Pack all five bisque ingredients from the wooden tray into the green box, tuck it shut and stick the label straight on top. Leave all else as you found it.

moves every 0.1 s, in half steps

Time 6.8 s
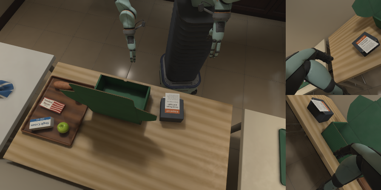C567 R482698399500600500503500400081t513490603i518589604m503590605e457611477 L571651372500600500497500600081t513510603i518411604m503410605e644591408

R503496504 L503496504
hold
R501496503 Li501500500
L502498501m501500500
Li502500500m502500500
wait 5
L503498504
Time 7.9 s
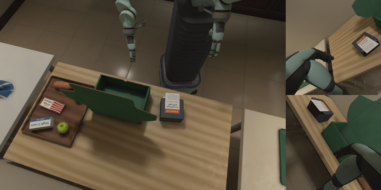C567 R482698399500600500503500400081t513490603i518589604m503590605e457611477 L571651372500600500497500600081t513510603i520411604m505411605e644591408

L501502507505498504500
L498506514512496512500e506508496
L494512522521492521500e513512495
L489514528531490528500e519518493
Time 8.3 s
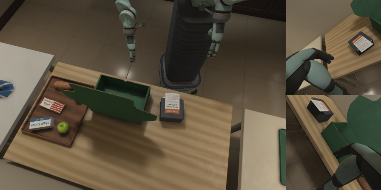C567 R482698399500600500503500400081t513490603i518589604m503590605e457611477 L570653374494600507495493600081t513510603i520411604m505411605e646593407

L484514534538486536500e524524491
L480508542547478542500e531532490
L476500546555474548500e536538490
L472486544562468556500e539540492
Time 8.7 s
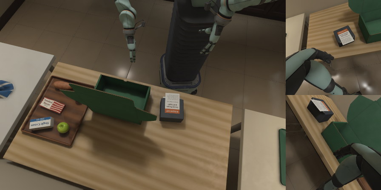C567 R482698399500600500503500400081t513490603i518589604m503590605e457611477 L564655384458583538488454588081t513510603i520411604m505411605e653599405

L470468539570460562500e545544493
L472450527580452564500e548548496
L481430507586446567500e551552500
L495414482594440569500e562560505
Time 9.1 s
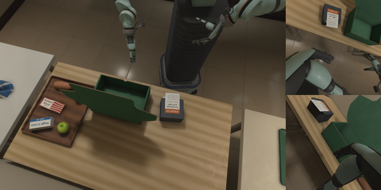C567 R482698399500600500503500400081t513490603i518589604m503590605e457611477 L556643389414524546498410543081t513510603i520411604m505411605e664609405

L512408455602434570500e562562509
L538410425609430569500e562562514
L567420397612430568500e563556521
L593444378616430568500e561560526
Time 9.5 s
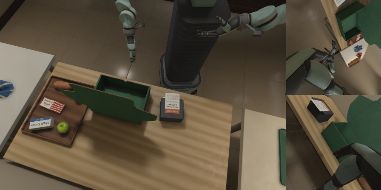C567 R482698399500600500503500400081t513490603i518589604m503590605e457610477 L563622371410459486544413476081t513510603i520411604m505411605e678621408

L619472370619430567500e562562534
L640506372620432565500e560558537
L657540384620434564500
L662568406617436562500
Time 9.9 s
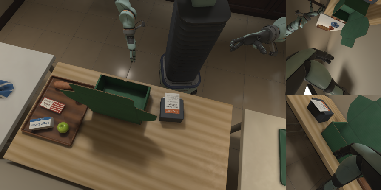C567 R482698399500600500503500400081t513490603i518589604m503590605e457611477 L589622344452468418587473459081t513510603i520411604m505411605e691632416

L659590431611438561500
L652604459607442559500e545540546
L637608487601448554500e542534546
L621608511592452548500e537526544
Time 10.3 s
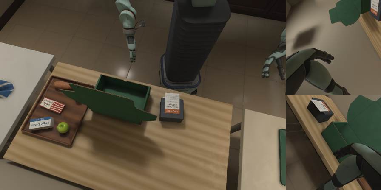C567 R482698399500600500503500400081t513490603i518589604m503590605e457610477 L625645330494536407593535507081t513510603i520411604m505411605e701639426

L604600529583456544500e533520542
L585586540576462540500e529514538
L566572547565466535500e524510533
L553558547555472528500e519508529
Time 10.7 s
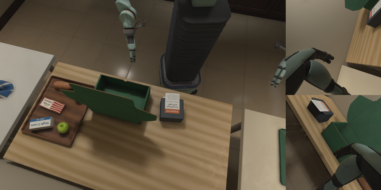C567 R482698399500600500503500400081t513490603i518589604m503590605e457611477 L647670340496586449566541563081t513510603i520411604m505411605e708643435

L541546544547478522500e516506523
L529534538538482518500e513502519
L519522529527488513500e507502512
L513510519516494508500
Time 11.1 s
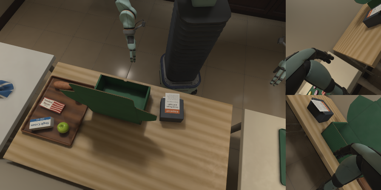C567 R482698399500600500503500400081t513490603i518589604m503590605e457611477 L654678348489596473552529581081t513510603i520411604m505411605e711644440

L506504510507496503500
hold
hold
hold
hold
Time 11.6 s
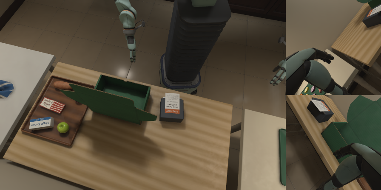C567 R482698399500600500503500400081t513490603i518589604m503590605e457611477 L655680350487597478549526583081t513510603i520411604m505411605e712644440

L501494503
L500494504
hold
L501496503
hold
